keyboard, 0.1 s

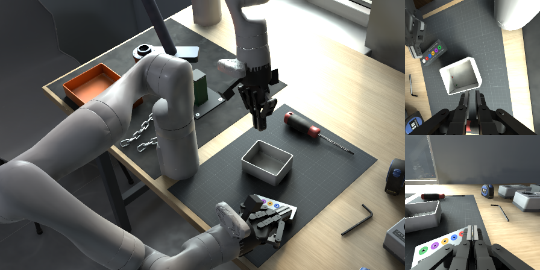R 96 943 684, 78 24 57, 59 0 -81, 2. L 67 873 913, 6 96 -29, -52 27 81, 11. Camera 981, -6 71 71, 100 8 0

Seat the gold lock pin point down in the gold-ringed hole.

R> a1 r1 w2 k3 j2 x2
